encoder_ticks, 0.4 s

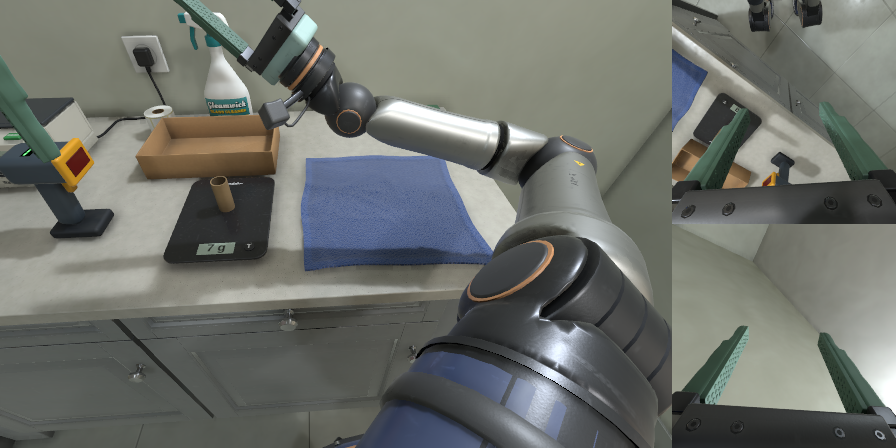R joints 31 77 -23 121 85 29 69, 475 -270 1287, 60 44 67, -72 -8 69, 80. L joints 153 -2 -116 66 -23 99 -123, 347 -25 1220, 0 0 -100, 0 100 0, 80. Torso joints 298. Camera 94 -61 1320, 46 -53 -71, -75 -66 0
2397,2927,1791,3426,3019,2380,2830,80,3794,2027,723,2795,1785,3179,651,80,298

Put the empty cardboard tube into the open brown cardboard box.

2557,2868,1683,3389,2981,2074,2846,80,3794,2027,723,2796,1785,3178,651,80,298
